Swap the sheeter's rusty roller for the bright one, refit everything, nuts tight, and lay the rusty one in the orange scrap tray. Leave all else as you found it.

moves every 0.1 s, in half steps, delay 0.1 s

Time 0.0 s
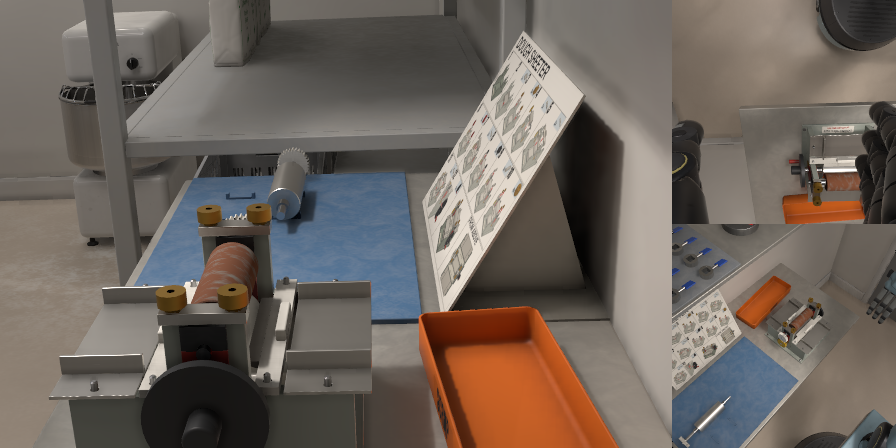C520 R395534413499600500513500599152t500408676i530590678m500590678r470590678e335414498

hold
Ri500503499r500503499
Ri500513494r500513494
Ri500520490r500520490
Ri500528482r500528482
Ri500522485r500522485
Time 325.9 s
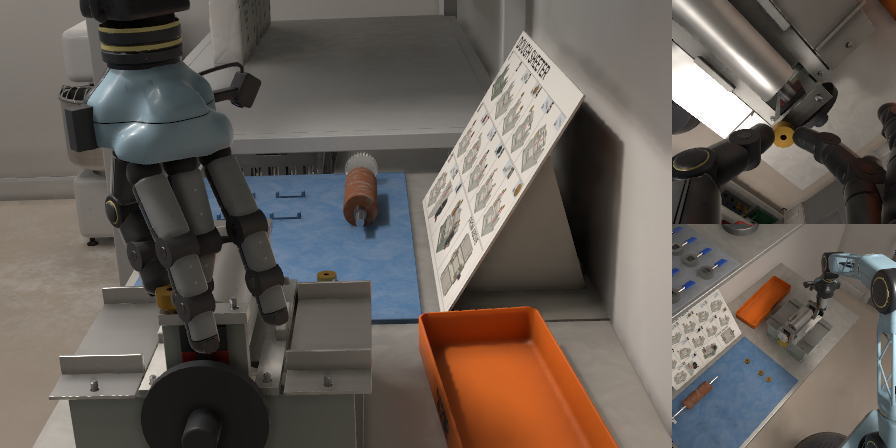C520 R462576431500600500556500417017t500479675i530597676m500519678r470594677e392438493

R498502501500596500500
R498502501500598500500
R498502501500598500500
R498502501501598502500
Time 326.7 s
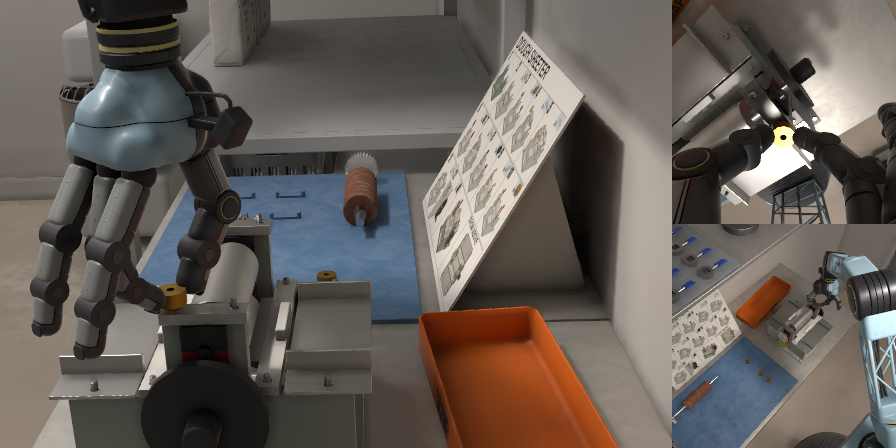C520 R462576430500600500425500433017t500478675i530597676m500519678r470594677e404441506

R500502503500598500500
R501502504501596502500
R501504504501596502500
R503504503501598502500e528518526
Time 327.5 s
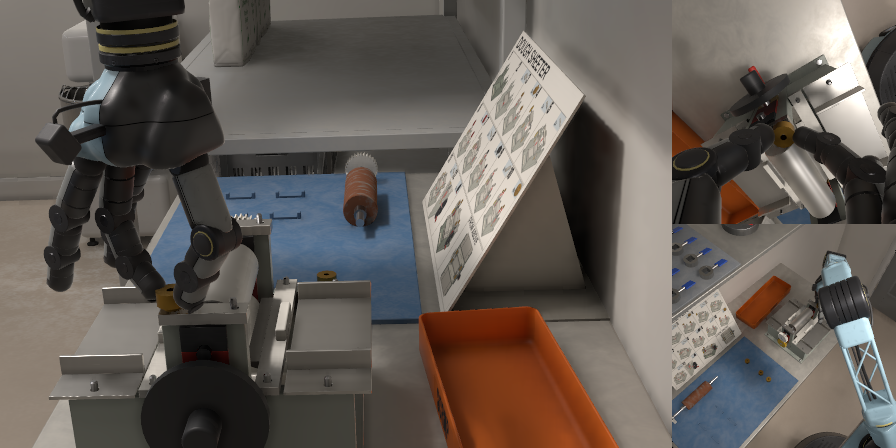C520 R461576430501600500424501565016t500479675i530597676m500519678r470594677e416447519

Rt500499500m500500501
R501504502500502500500m500501500
Rt500500499
Rt500500499m500501499
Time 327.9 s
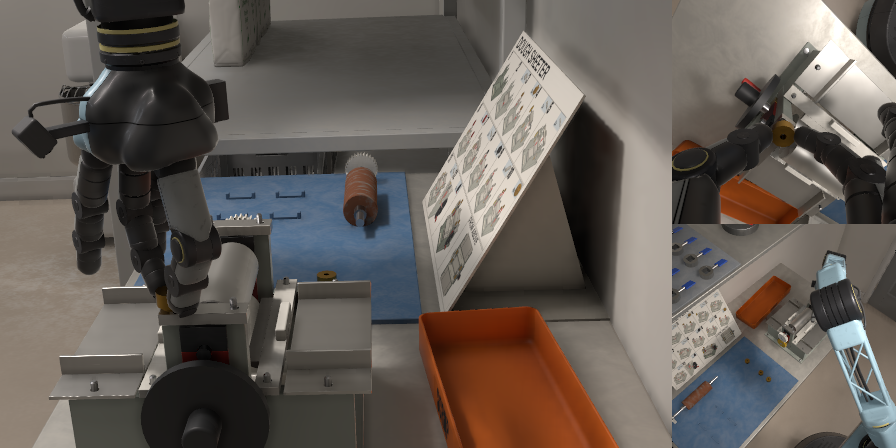C520 R461576431500600500444500583020t500477676i530597676m500520679r470594677e418450522

Rt500498499m500502499
Rt500494500i500509495m500506499r500510495
Rt500493501i500516490m500506500r500517491
Rt500495501i500516490m500504501r500519489
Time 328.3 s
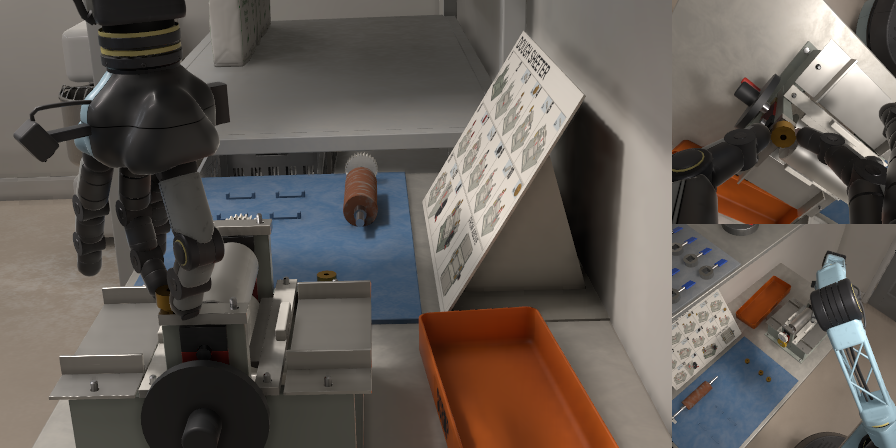C520 R462576431500600500444500583027t500473675i530601674m500524677r470599675e418450521

Rt500499501i500516489r500516489
Ri500513490r500513490
Ri500510492r500511491
Ri500507495
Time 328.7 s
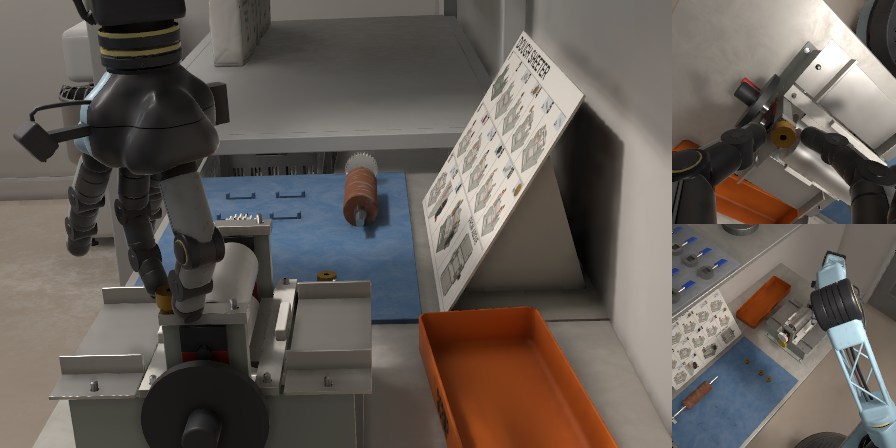C520 R462576431500600500444500583032t500471676i530619661m500527678r470618662e418450521

hold
R500500500500494500500r500502498
R500498500500460500500
R500498500499424498500i500501499
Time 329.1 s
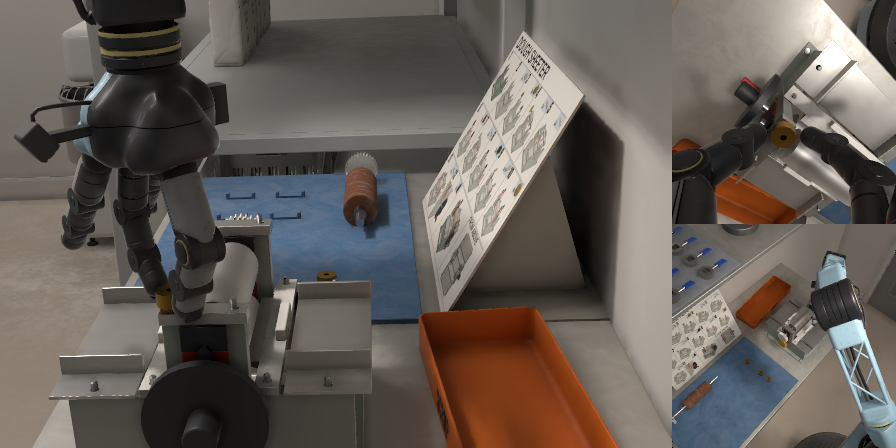C520 R462576431500600500440500580032t500471676i530624658m500527678r470624657e418450521

R500498500499406498500
R500500500498402501500
R501500502497402500500
R501500502499402498500
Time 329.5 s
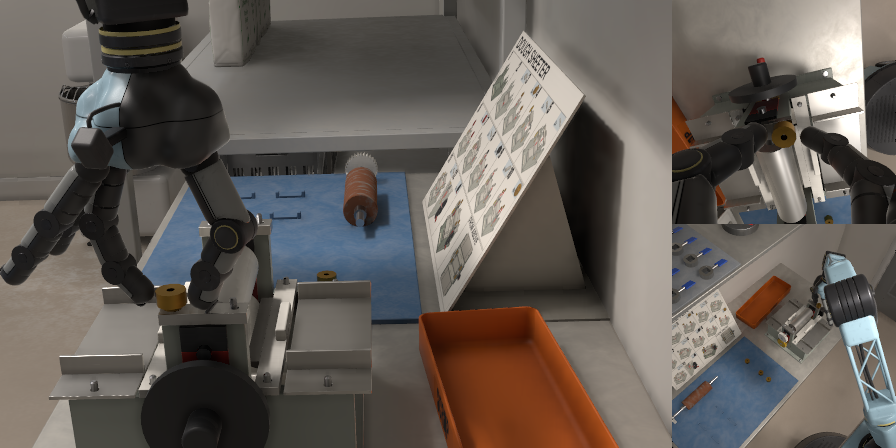C520 R462576431500600500403500524032t500471676i530623658m500527678r470624657e413446516

R497498500500402500500
R499498498500404500500
R500500500500404500500
R500498500499402498500
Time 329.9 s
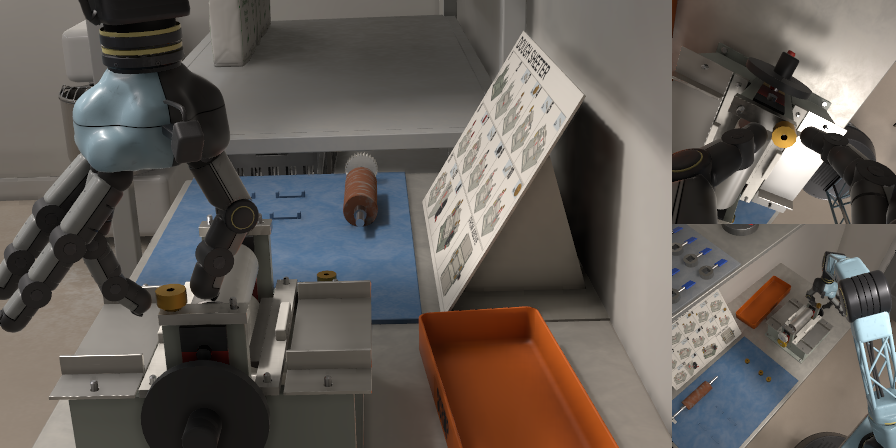C520 R462576431500600500411500454032t500471676i530623658m500527678r470624657e407442509

R500498500499402498500
R498498501500404500500
R498498501500404500500
R500498500500404500500
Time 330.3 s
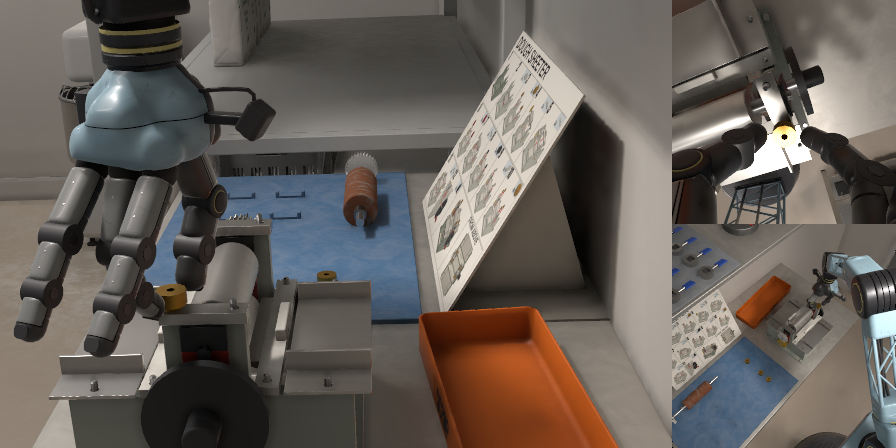C520 R462576431500600500464500407032t500471676i530623658m500527678r470624657e401440503

R500500500500402500500
R500500500500402500500
R500500500499404498500
R499498498499404498500
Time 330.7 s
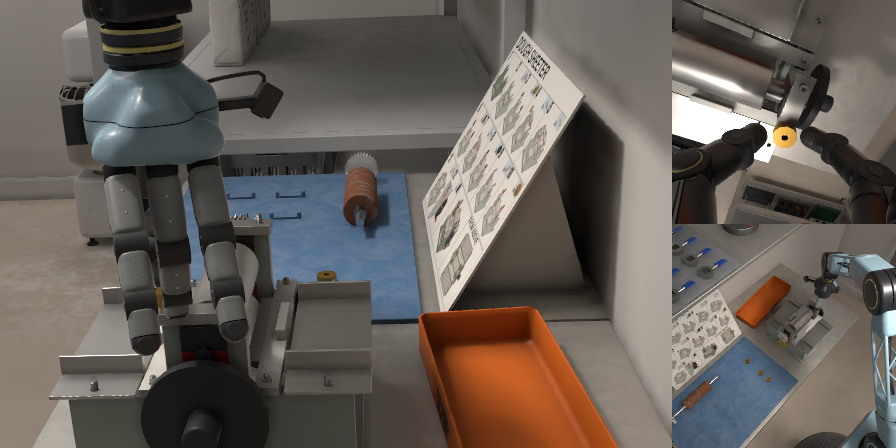C520 R462576431500600500535500406032t500471676i530623658m500527678r470624657e395438497

R498500501500404500500
R500500500500402500500e469500461
R500500500500402500500
R499498498500404500500
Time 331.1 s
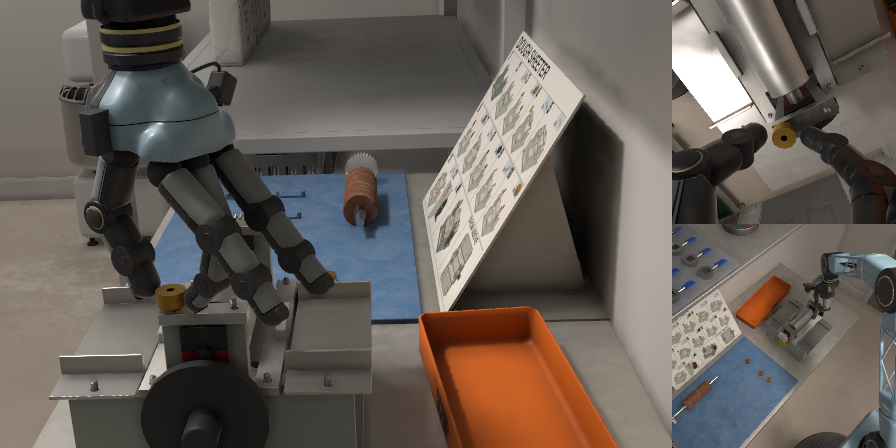C520 R462576431500600500588500453032t500471676i530623658m500527678r470624657e389438490

R498500501500404500500
R500500500500404500500
R499500498500404500500
R499500498500402500500
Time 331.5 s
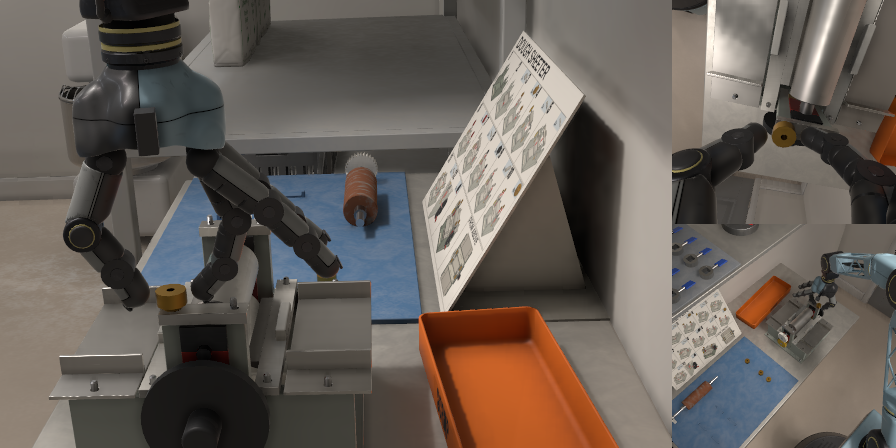C520 R462576431500600500598500522032t500471676i530623658m500527678r470624657e384438483

R500500500499402498500
R500498500499404498500
R500498500500404500500
R500500500500402500500
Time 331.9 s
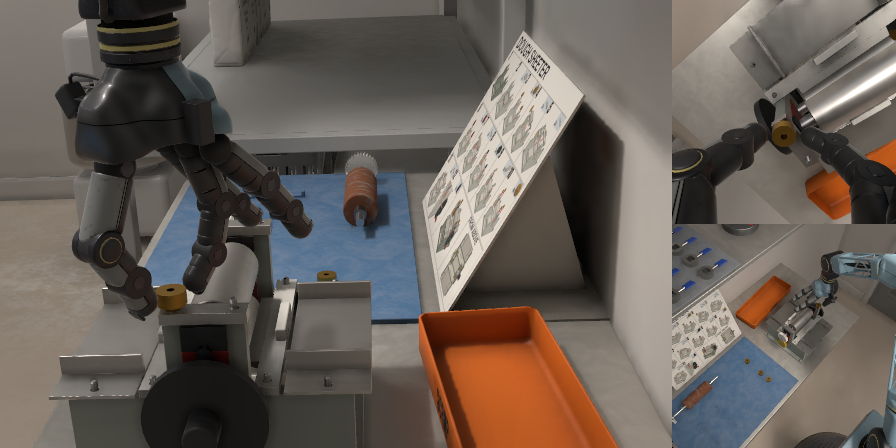C520 R462576431500600500559500581032t500471676i530623658m500527678r470624657e378440476

R500502500500402500500
R500500500500404500500
R500498500499404498500e470518463
R498500501499404498500
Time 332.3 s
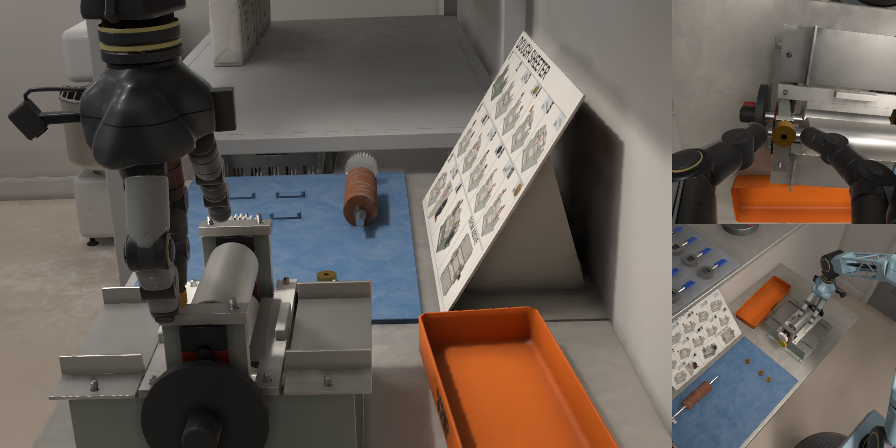C520 R462576431500600500491500600032t500471676i530623658m500527678r470624657e373443469

R497500500500404500500
R500500500500402500500
R500502500500402500500
R500500500499416498500t500503500m500497500
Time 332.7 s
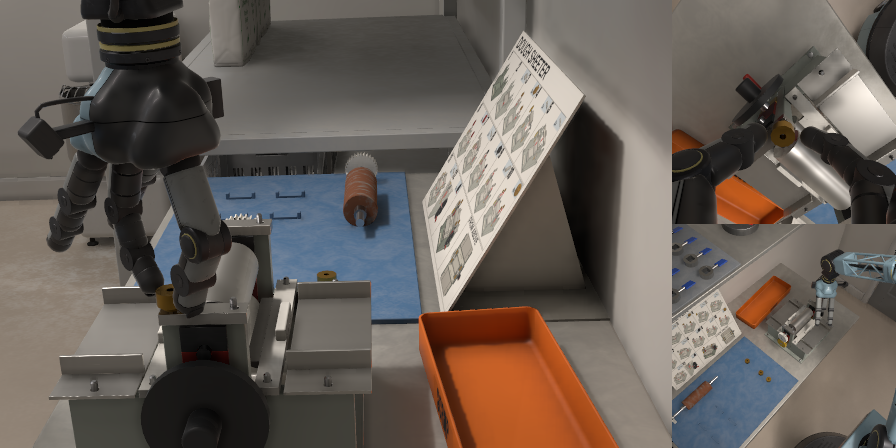C520 R462576431500600500427500569032t500471676i530623658m500527678r470624657e367447461

R500500500500452500500t500505500m500494500
R500500500500484500500t500505500
Rt500505500m500494500
Rt500505500m500494500
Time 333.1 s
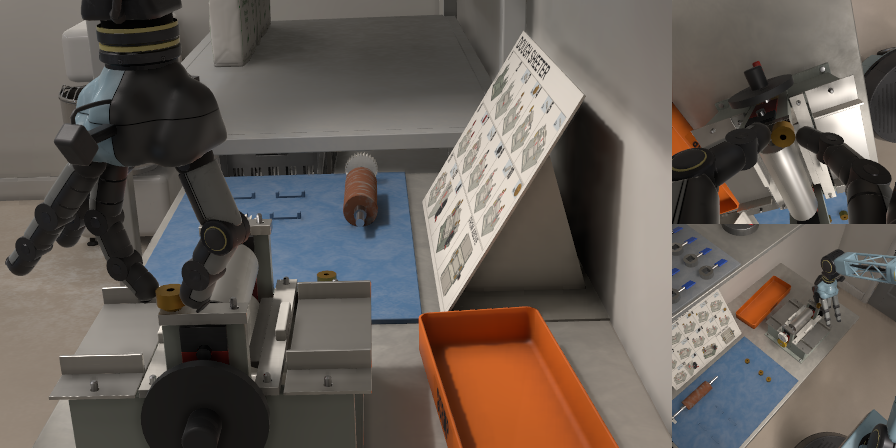C520 R462576431500600500410500543023t500475676i530623658m500522678r470624657e364450457

Rt500501500m500494500
Rt500508497i500500499m500489495r500499502
Rt500518492i500497502m500474487r500495504
Rt500528487i500494505m500461477r500493506
Rt500528487i500493505m500460477r500492506
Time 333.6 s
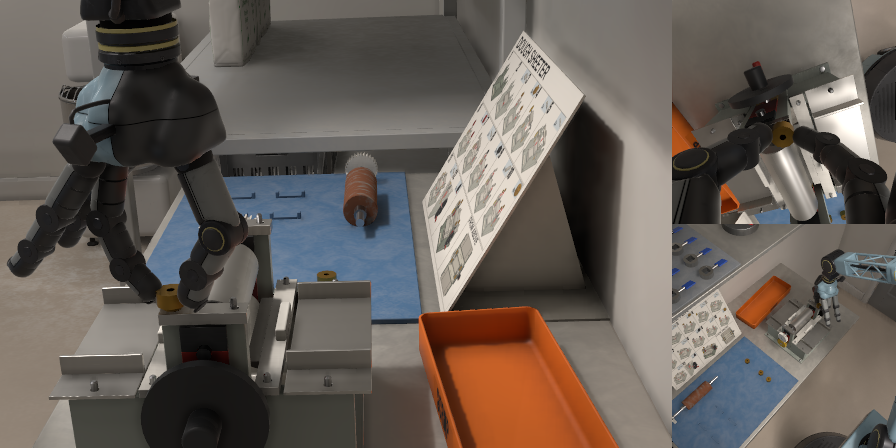C520 R462576431500600500410500543018t500477676i530620661m500518678r470623658e364450457

R500498500500512500500i500494504r500492506
R501498502500546500500i500496503r500492506
R500498503500578500500i500499501r500492505
R501498502500594500500r500492505
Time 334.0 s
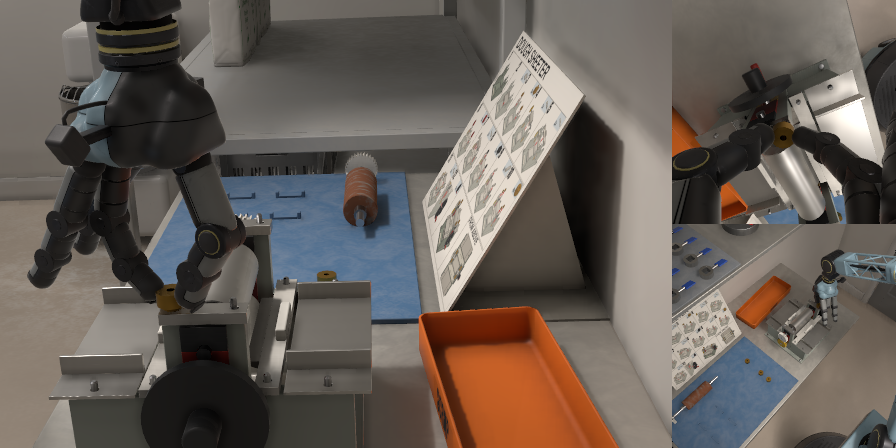C520 R462576431500600500417500555016t500478675i530607671m500518678r470614665e365449459

R500498500501598502500r500492505e524482530
R500498500501598502500r500492505
R500498500500598500500i500499500r500492504
R501498502500598500500r500491504
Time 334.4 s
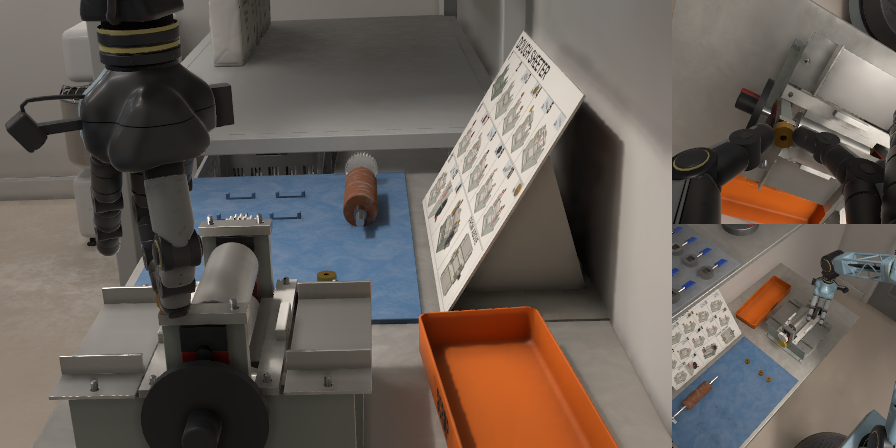C520 R462576431500600500473500596016t500479675i530609670m500518678r470605671e370445465

R500498500500598500500r500492504
R500498500500598500500i500495503
R500498500500598500500i500493504
R502498499503598500500
